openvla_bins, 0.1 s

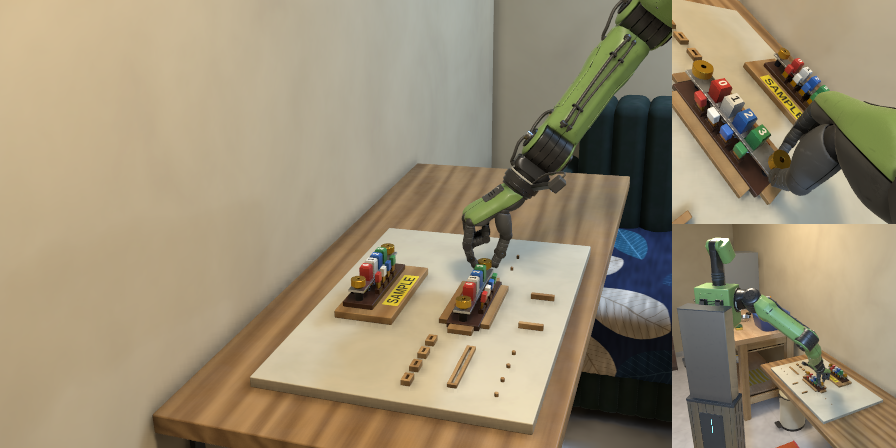R 263 65 1543, 2 95 33, -100 2 -2, 10, tips 15 29 124, 16 63 125, 6 46 62, -10 43 56. Base. Camera 1491, -5 -94 -34

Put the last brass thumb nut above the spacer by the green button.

128 128 128 128 128 128 0 128 128 128 128 128 128 128 128 128 128 128 128 128 128 128
